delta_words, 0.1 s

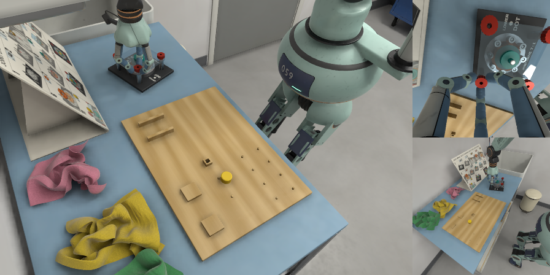R -165 538 697, -1 100 0, 89 1 46, 21, tips 0 -18 147, 16 9 146, -17 8 146. Base. Camera 606, 4 77 64, 100 -6 0

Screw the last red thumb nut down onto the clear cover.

R up 1 ccw 18 open 6t500496500i503501500m497502500 B500500500
